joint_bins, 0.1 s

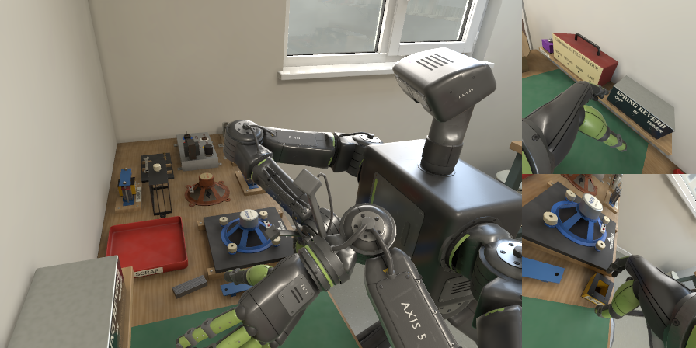R joints 100 14 -108 132 110 -101 -142, 233 -126 61, -1 0 -100, -24 -97 1, 70, tips 15 4 124, 23 89 125, 6 89 125, -10 40 66, -21 39 59. L joints 81 49 -51 132 42 -102 133, 499 173 322, 66 -51 -56, -61 -79 1, 96, tips 15 12 123, 21 -106 124, 4 -106 125, -13 -107 122, -28 -104 102. Torso joints 322. Base. Camera 529 489 698, -25 -84 -49, -96 28 2

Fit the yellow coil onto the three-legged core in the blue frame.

125 127 125 127 124 129 128 186 128 128 128 128 128 128 128 128 128 128 128 128 128 128 128 128 128 128 128 128 128 128 255 128 128 128 128 128 128 128 128 128 128 128 128 128 128 128 128 128 128 128
